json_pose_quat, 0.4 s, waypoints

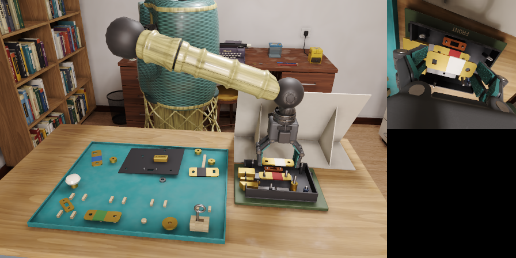R 763 146 84, 0 0 -100, 35 94 0, 101. Base. Camera 1492 -305 641, -85 21 -48, 24 97 0
{"arm": {"position": [0.763, 0.146, 0.084], "rotation": [0.001, 0.176, 0.984, -0.001], "gripper": 0.101}, "base": [0.000, 0.000, 0.000]}

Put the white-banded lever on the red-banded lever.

{"arm": {"position": [0.763, 0.145, 0.057], "rotation": [-0.004, 0.174, 0.985, 0.003], "gripper": 0.085}}
